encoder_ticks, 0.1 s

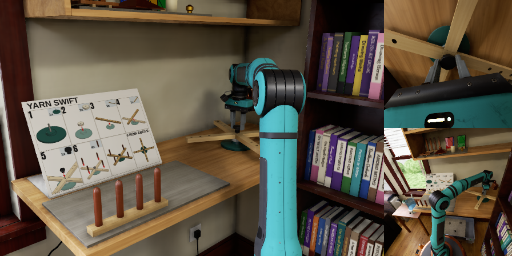R joints 41 9 87 0 83 42, 583 -460 89, 0 0 -100, 99 11 0, 36. Camera -299 657 481, 69 -67 -28, -69 -72 2
2519,2156,3039,2048,2994,2530,36

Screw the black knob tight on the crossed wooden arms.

2519,2157,3039,2048,2996,2952,0
